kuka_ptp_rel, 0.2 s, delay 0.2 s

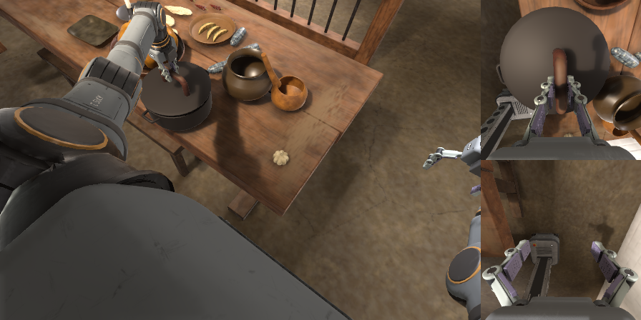R joints 49 0 45 0 -94 0, 642 -215 234, 0 0 -100, 0 -100 0, 106. L joints 36 44 35 33 -74 -125, 500 645 195, 11 10 -99, 99 -2 11, 20. Torso joints 904. Camera 109 45 839, 37 29 -88, 61 -79 0

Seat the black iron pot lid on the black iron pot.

R: PTP_REL {A1 0.03, A2 0.01, A3 -0.06, A4 0.01, A5 0.03, A6 0.00}
L: PTP_REL {A1 0.99, A2 -0.56, A3 -2.01, A4 -0.68, A5 1.13, A6 -0.67}
L: GRIP(0.2)
